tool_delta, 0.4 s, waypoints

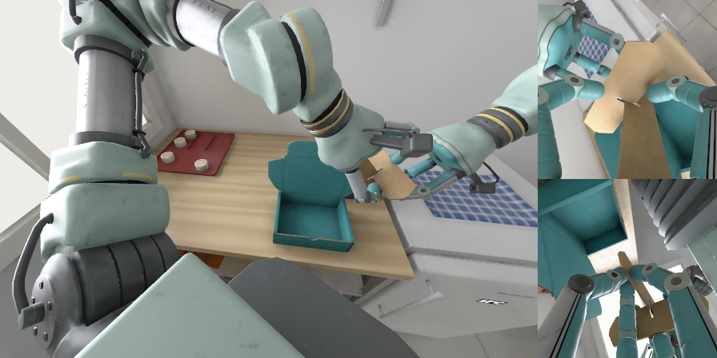R 226 253 238, -71 70 -8, -55 -62 -56, 1, tips 0 -6 146, 10 6 146, -6 4 146. L 187 211 230, 71 70 7, -26 36 -89, 47, tips 0 30 133, 30 -17 134, -26 -15 132. Base. Head 36 44. Camera 1331, 0 70 72, 100 0 0

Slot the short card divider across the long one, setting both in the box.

R500500500500500500499t500507497i491495495m509495495 L488507501500500500485t500498500i493506496m502498500 B500500500 E500500
